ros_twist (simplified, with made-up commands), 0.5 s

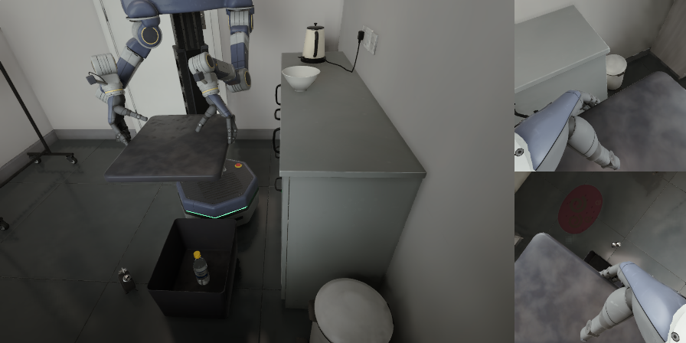R 437 -362 898, 53 56 -64, -13 -69 -71, 96, tips 15 -12 123, 21 104 125, 4 106 125, -13 107 121, -28 104 102. L 574 -114 883, 15 -48 -86, -55 -77 33, 96, tips 15 12 123, 21 -107 124, 4 -107 125, -13 -107 122, -28 -104 102. Camera 1431 -327 1353, -74 32 -59, 42 91 -4

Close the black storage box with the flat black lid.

right_twist: {linear: {x: -0.031, y: -0.068, z: -0.042}, angular: {x: 0.00, y: 0.00, z: -0.05}}
right_gripper: {position: 0.087}
right_thumb: {thumb_x: 0.000, thumb_y: 0.000, thumb_z: 0.000}
right_index: {index_x: 0.000, index_y: 0.004, index_z: 0.000}
right_middle: {middle_x: 0.000, middle_y: 0.000, middle_z: 0.000}
right_ring: {ring_x: 0.000, ring_y: 0.000, ring_z: 0.000}
right_little: {little_x: 0.000, little_y: 0.000, little_z: 0.000}
left_twist: {linear: {x: -0.022, y: -0.074, z: -0.043}, angular: {x: 0.00, y: 0.00, z: -0.04}}
left_gripper: {position: 0.089}
left_thumb: {thumb_x: 0.000, thumb_y: 0.000, thumb_z: 0.000}
left_index: {index_x: 0.000, index_y: 0.000, index_z: 0.000}
left_middle: {middle_x: 0.000, middle_y: 0.000, middle_z: 0.000}
left_ring: {ring_x: 0.002, ring_y: 0.001, ring_z: -0.002}
left_little: {little_x: 0.000, little_y: 0.000, little_z: 0.000}
